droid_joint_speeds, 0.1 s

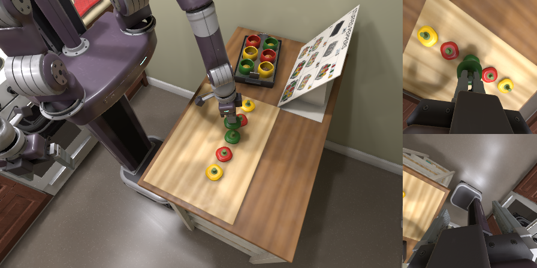R joints 61 -19 32 134 0 33 -13, 158 -362 316, 1 0 -100, -74 -67 0, 94. L joints -18 39 28 91 -31 15 70, 479 85 147, 19 7 -98, 38 -92 1, 12. Torso joints 888. Base. Camera 628 -365 846, -27 42 -86, 89 45 -6

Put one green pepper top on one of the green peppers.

[0.00, 0.00, 0.00, 0.00, 0.00, 0.00, 0.00, 0.00, 0.61, -0.11, 0.01, 0.23, -0.04, -0.18, -0.37, 0.89, 0.000, 0.000, 0.000, 0.00]
